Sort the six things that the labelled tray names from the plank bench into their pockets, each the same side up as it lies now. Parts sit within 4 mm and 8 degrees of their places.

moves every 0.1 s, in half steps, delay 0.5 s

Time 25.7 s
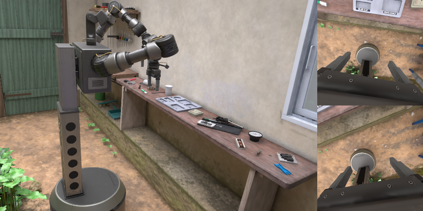C519 R498613657500600500543500410110e515538599 L482596731500600500543500410110e425495752

hold
B500500504
B500500515
B500500531
R498500504 L498500504 B500500546
L498500505 B500500559
R498498505 L498500505 B500500567
R498498504 B500500572
L497500501 B500500573
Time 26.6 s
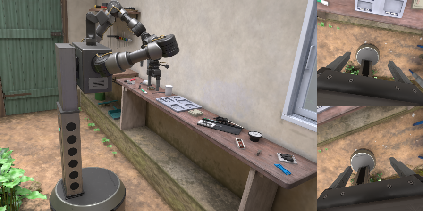C519 R499613661500600500546500411110e517538604 L480596734500600500547500412110e421495753

B500500571
B500500567
B500500558
B500500546
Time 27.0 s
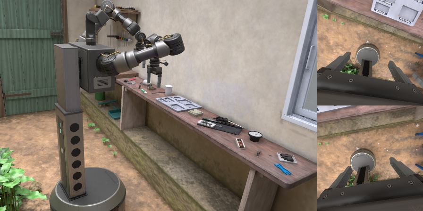C519 R499613681500600500560500420110e525538623 L468596750500600500561500420110e410495758

R502500496 B500500532
L504498495 B500500517
R502500495 B503500501
B513500489
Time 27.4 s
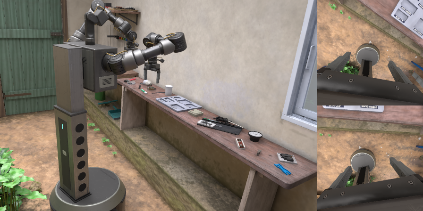C519 R494613704500600500575500434110e532538654 L449596765500600500576500435110e391495761

B526500478
L506504505 B538499468
B547498459
R507504503 B556498453
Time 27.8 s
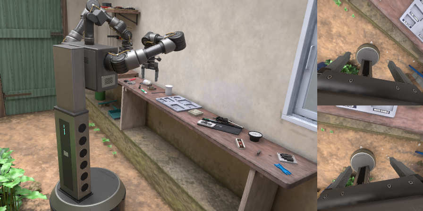C519 R491613712500600500580500440110e533538669 L442596770500600500581500441110e382495761

R505502498 L505500498 B562497450
B565497447
B566497446
B563497449
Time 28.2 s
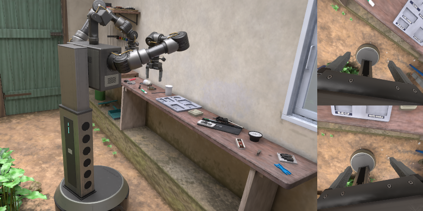C519 R501613714501600500576500435110e539538668 L456596775500600500576500435110e392495768

B558497452
B550498459
B540498468
B529499477
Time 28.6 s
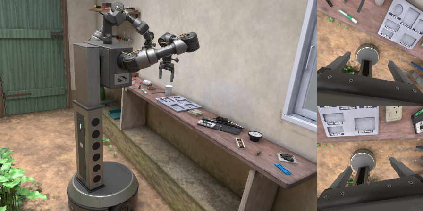C519 R527613716500600500564500423110e557538664 L493596784500600500564500423110e432495790

B517499487
R493496501 L493498501
hold
hold
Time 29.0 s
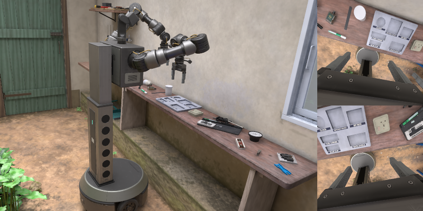C519 R546614715500600500553500415110e569538659 L521596786499600500554500416110e461495800

L498498499
hold
hold
hold
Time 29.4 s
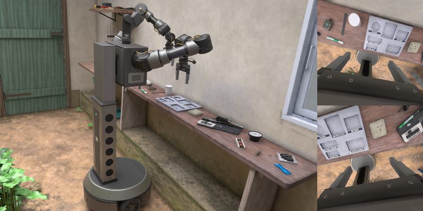C519 R550613715500600500552500414110e571538658 L526596787500600500552500415110e467496801

hold
R507510499500512500500e499498497 L489510510500496500500e502506521 B500500500
R519526498500526500500e498498495 L483524523500492500500e502516545
R533544500500542500500e497496492 L473542540500486500500e503528572
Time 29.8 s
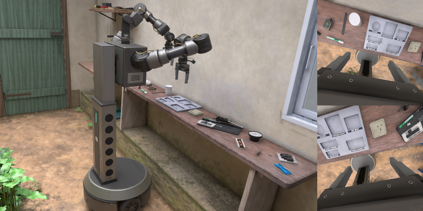C519 R549613714500600500552500414110e571538658 L526596786500600500552500415110e466495801

R544558500500556500500e498494495 L463554551500480500500e501536589
R549564498500564500500e499498497 L455562561500478500500e499542594
R553566495501566498500e507518499 L451566564500476500500e497552598
R551566495501566498500e514538498 L453564560500478500500e494558596
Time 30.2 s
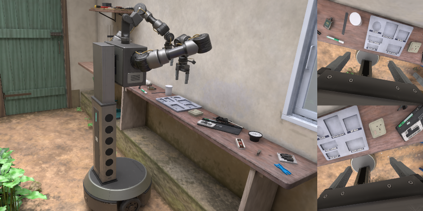C519 R551615714500600500544500410110e571538658 L524598788500600500554500416110e467497805

R551570495500568500500e519550498 L456562557500478500500e491560588
R553570495500568500500e518552499 L463552547500482500500e489554572
R552568497500566500500e515552500 L470542537500486500500e491548558
R550566496501564498500e513550500 L479526526502490501500e494532537
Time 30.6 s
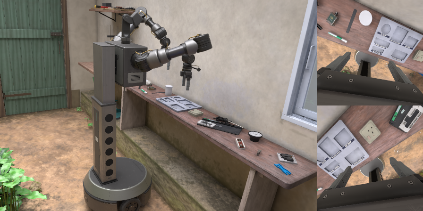C519 R560628714500600500503500400110e571538657 L515610800500600500566500425110e466505824

R548566496501564498500 L486516516502494501500e495518520
R542560495501556498500 L495506506e500506504
R533550495501544498500e507544499 L497502501500498500500e499500502
R521536497501528498500
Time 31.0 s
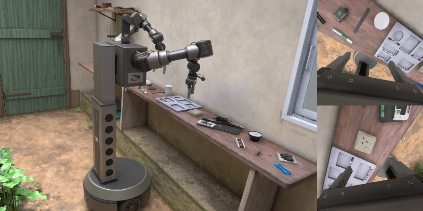C519 R571642713499600499456499410110e575549657 L508621810500600500576499435110e464517840

R511522501500514500500 L500500500
R504510502
hold
hold
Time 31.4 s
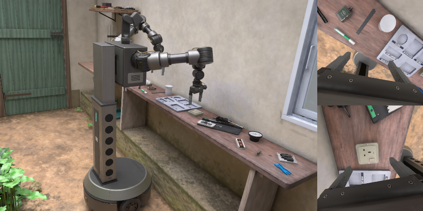C519 R580655712500600500424500434110e577559658 L506623812500600500578500437110e463519843

hold
hold
R498516499
R498532499
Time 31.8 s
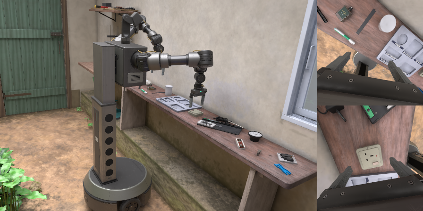C519 R581658712500600500420500439110e577561658 L506623812500600500578500437110e463519843

R498546499502500501500
R498548499
R499542497
R500528500501500498500
R500518500
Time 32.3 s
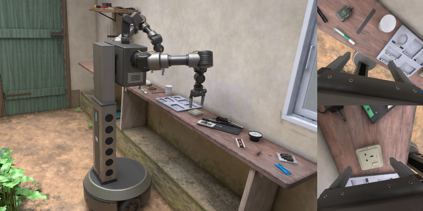C519 R581660712500600500421500439110e577562658 L506623812500600500578500437110e463519843

R500514500
R500508500
hold
hold
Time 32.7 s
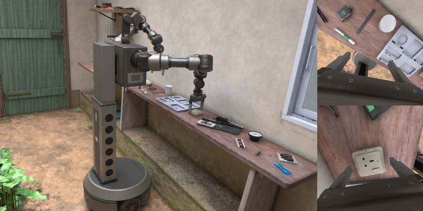C519 R581670712500600500421500439110e578569659 L506623812500600500578500437110e463519843

R498500499500500500471
hold
R500500500
hold
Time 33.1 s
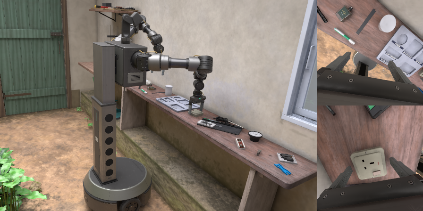C519 R581671712500600501421501439110e578570659 L506623812500600500578500437110e463519843

hold
hold
R500500500500500500492
hold
hold
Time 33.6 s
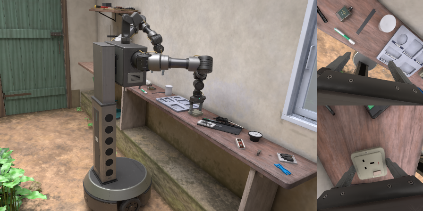C519 R581672712500600501421501439087e578570659 L506623812500600500578500437110e463519843

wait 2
R500482500
R498462504
R493446525
R488442551500502500500
R481454579500504500500
R478470597
R477486604498504499500e497490604
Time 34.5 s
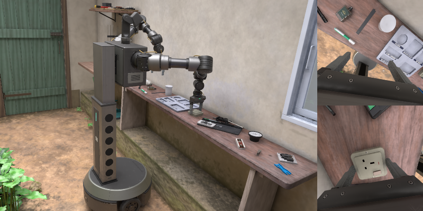C519 R581669712500600501421501439087e578568659 L506624812500600500578500437110e463519843

R476492606500506500500e490496608
R474496605500506500500e486500603
R475500603500504500500e481506599
R476502606502504501500e476510601
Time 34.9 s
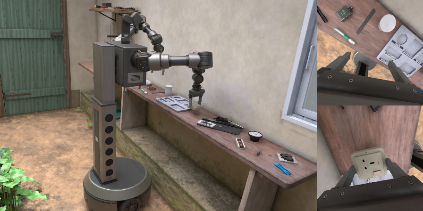C519 R578659723500600501419501441087e578563671 L506623812500600500578500437110e464519843

R477504604502504501500e472512595
R477508599501506498500e467514592
R477514593e461518590
R484520574501504498500e465516572
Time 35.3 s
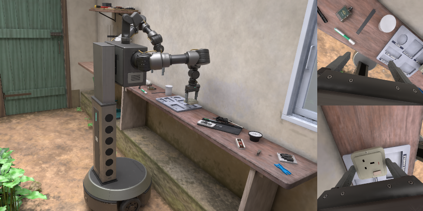C519 R574658742500600500418500443087e577563687 L506624812500600500578500437110e463519843

R488526551e475520550
R493528525
R499522508
R501512498
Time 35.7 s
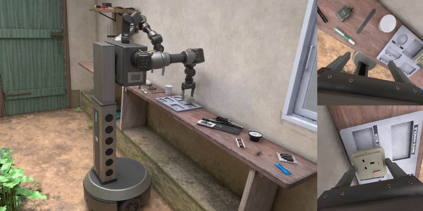C519 R569659763500600500416500446087e570565708 L506624812500600500578500437110e464519843

hold
hold
hold
hold
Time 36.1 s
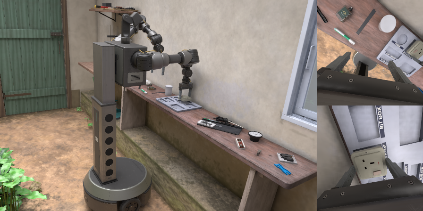C519 R566664775500600500415500448087e565569720 L506623812500600500578500437110e464519843

hold
R500502500
R500504500
R500506500
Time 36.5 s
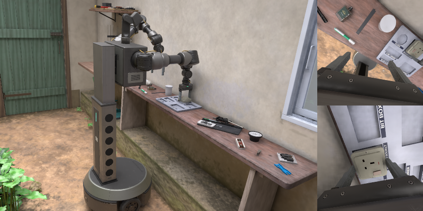C519 R566666775501600500415501448087e565570720 L506623812500600500578500437110e464519843

R500508500
R500508500
R500508500
R500508500
R498508499
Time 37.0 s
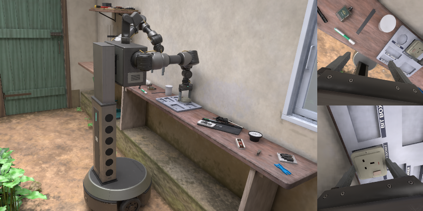C519 R566666775501600500415501448087e564571720 L506623812500600500578500437110e464519843

R499508497
R499510497
R500508500
hold
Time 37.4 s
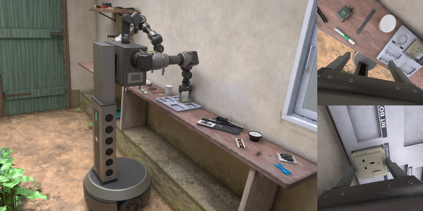C519 R566669775501600500415501448087e564572720 L506623812500600500578500437110e464519843

R500500500
hold
hold
R500500500500500500510
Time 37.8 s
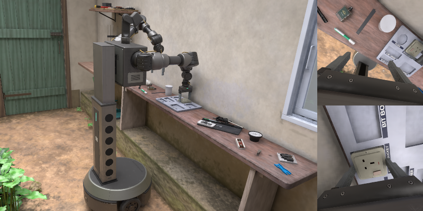C519 R566671775501600500415501448087e564574720 L506623812500600500578500437110e464519843

R500500500500500500509
hold
hold
hold
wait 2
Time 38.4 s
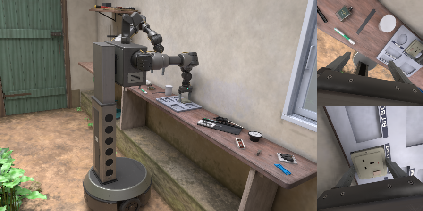C519 R566671775500600500415501448097e564574720 L506623812500600500578500437110e464519843

hold
R500482496500502500500
R502462486500508500500
R509448460500526500500
R515448432500546500497
R522458413500558500500e540470413
R523470405499564502500e534470410
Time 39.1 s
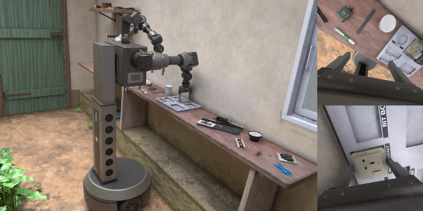C519 R566670775500600500415501448096e564573720 L506623812500600500578500437110e464519843

R522484404499564502500e530478406
R521492402499566502500
R522494404500566500500e521490406
R524496403500566500497e514482412
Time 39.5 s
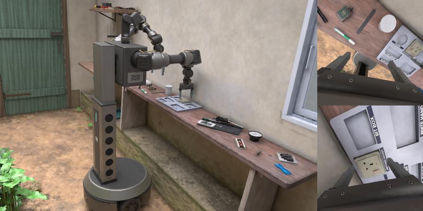C519 R568660766501600500405501468093e571567707 L506623812500600500578500437110e464519843

R522498404499564502500
R522500404499566502500
R522500404500566500500
R522500403498566499500
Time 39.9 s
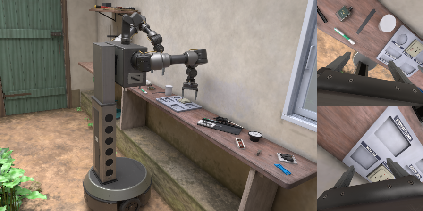C519 R573657748500600500400500508093e575564692 L506624812500600500578500437110e463520843

R522500403497566501500
R522500403499566502496
R522500404500564500500e482502408
R522500404500564500500e478500413
